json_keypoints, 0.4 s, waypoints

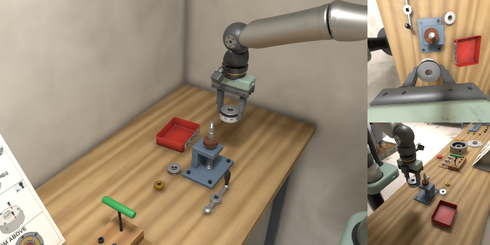R 524 -57 170, 0 0 -100, 100 1 0, 54. Camera 146 790 747, 44 -70 -56, -84 -55 2
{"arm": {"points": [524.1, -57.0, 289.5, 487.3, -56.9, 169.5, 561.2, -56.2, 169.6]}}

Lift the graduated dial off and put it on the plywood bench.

{"arm": {"points": [514.8, -97.6, 209.5, 483.5, -98.4, 89.4, 547.3, -97.7, 89.7]}}
